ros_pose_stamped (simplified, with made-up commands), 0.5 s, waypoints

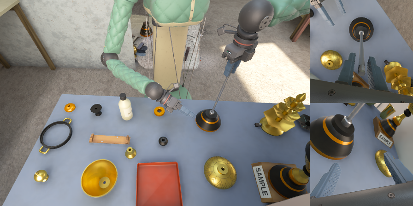R 680 -51 101, 49 78 -38, 62 0 79, 81. L 672 72 357, -1 0 -100, -42 91 0, 23. Base. Camera 1137 -276 792, -62 7 -78, 12 99 0
right_pose: {position: {x: 0.6798, y: -0.0506, z: 0.1010}, orientation: {x: 0.439, y: 0.707, z: 0.555, w: 0.003}}
right_gripper: {position: 0.0812}
left_pose: {position: {x: 0.6719, y: 0.0719, z: 0.3566}, orientation: {x: 0.217, y: -0.976, z: 0.001, w: 0.003}}
left_gripper: {position: 0.0232}
base: {forward: 0.0000, left: 0.0000, turn_left: 0.000}

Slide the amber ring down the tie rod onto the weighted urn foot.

right_pose: {position: {x: 0.6632, y: -0.0802, z: 0.1071}, orientation: {x: 0.328, y: 0.781, z: 0.452, w: 0.278}}
left_pose: {position: {x: 0.6720, y: 0.0709, z: 0.4157}, orientation: {x: 0.058, y: -0.998, z: 0.008, w: 0.007}}
base: {forward: 0.0000, left: -0.0001, turn_left: 0.000}
